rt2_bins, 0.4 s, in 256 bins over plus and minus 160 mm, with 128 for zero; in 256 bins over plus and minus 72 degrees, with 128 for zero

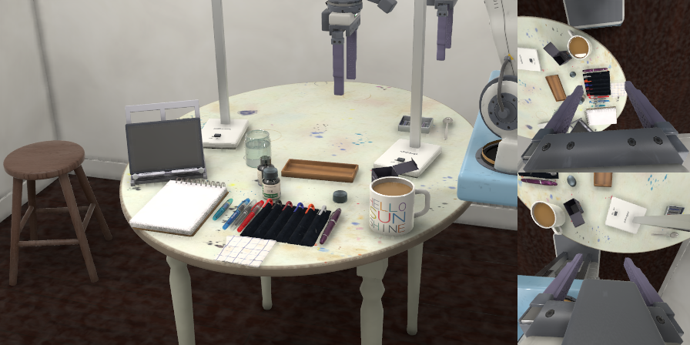R 471 -292 330, 0 0 -100, 0 -100 0, 80. L 607 49 363, 0 0 -100, 0 100 0, 80. Camera 239 1453 873, 33 -84 -43, -94 -34 -5

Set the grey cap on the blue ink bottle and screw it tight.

0 128 128 94 128 128 128 0 128 128 94 128 128 128 0
